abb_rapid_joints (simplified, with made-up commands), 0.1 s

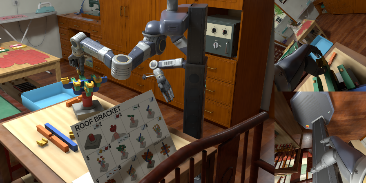R joints -3 -34 9 112 39 -115 77, 85 -81 763, -42 90 -13, -31 -27 -91, 96, tips 15 -12 123, 21 106 124, 4 106 125, -13 107 122, -28 104 102. L joints 71 84 -75 92 103 -71 -29, 490 280 1019, 1 -3 -100, -66 75 -3, 45, tips 15 -16 125, 23 -77 125, 6 -76 125, -10 -40 63, -22 -40 57. Torso joints 559. Base. Camera -324 1762 1606, 28 -87 -40, -95 -30 -3
T_ROB_R: MoveAbsJ [-3.1,-34.1,8.7,111.9,38.8,-114.7,77.0], v10, fine, tool0;
T_ROB_R: g_MoveTo 96.0;
T_ROB_R: Set_thumb [15.0,-12.1,123.1];
T_ROB_R: Set_index [21.1,105.7,124.2];
T_ROB_R: Set_middle [4.0,106.3,125.3];
T_ROB_R: Set_ring [-12.5,106.7,121.6];
T_ROB_R: Set_little [-28.1,104.4,102.2];
T_ROB_L: MoveAbsJ [70.9,84.1,-75.0,92.5,103.4,-71.4,-28.7], v10, fine, tool0;
T_ROB_L: g_MoveTo 45.5;
T_ROB_L: Set_thumb [15.1,-16.3,124.6];
T_ROB_L: Set_index [23.2,-77.3,125.2];
T_ROB_L: Set_middle [6.3,-76.3,125.3];
T_ROB_L: Set_ring [-9.7,-40.5,62.9];
T_ROB_L: Set_little [-21.7,-40.1,56.6];
Set_torso [558.8];
Set_base [0.0,0.0,0.0];

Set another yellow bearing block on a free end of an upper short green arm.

T_ROB_R: Set_thumb [14.9,-12.0,123.1];
T_ROB_L: MoveAbsJ [71.0,84.7,-74.3,92.5,103.8,-72.0,-28.4], v30, fine, tool0;
T_ROB_L: g_MoveTo 46.1;
T_ROB_L: Set_thumb [15.3,-16.4,124.6];
T_ROB_L: Set_index [23.2,-77.9,125.6];
T_ROB_L: Set_middle [6.3,-76.3,125.2];
T_ROB_L: Set_ring [-9.7,-40.5,64.8];
T_ROB_L: Set_little [-21.5,-39.9,58.4];
Set_base [0.0,0.1,0.0];
